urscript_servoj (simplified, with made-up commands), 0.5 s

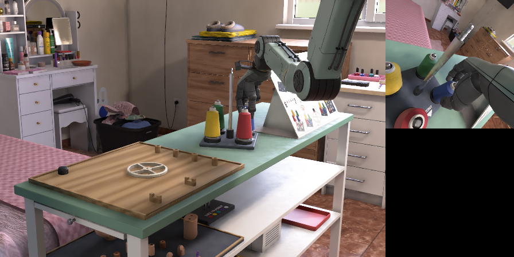R joints 43 19 87 0 -69 -1, 554 -411 98, 0 0 -100, 75 -66 0, 50, tips 20 21 149, 31 90 150, 8 91 150, -13 51 71. Torso joints 752. Base. Camera -245 1083 464, 55 -80 -25, -82 -57 1
servoj([0.7470, 0.3239, 1.5176, 0.0085, -1.1964, -0.0229])
rq_move(144)
set_thumb([0.020, 0.021, 0.149])
set_index([0.031, 0.090, 0.150])
set_middle([0.008, 0.091, 0.150])
set_ring([-0.013, 0.051, 0.071])
set_torso([0.752])
set_base([0.000, 0.000, 0.0000])

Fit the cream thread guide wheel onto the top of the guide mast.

servoj([0.7459, 0.3370, 1.5819, 0.0076, -1.2738, -0.0212])
rq_move(127)
set_thumb([0.020, 0.018, 0.149])
set_index([0.031, 0.095, 0.150])
set_middle([0.008, 0.094, 0.150])
set_ring([-0.013, 0.048, 0.079])
set_base([0.000, 0.000, -0.0003])
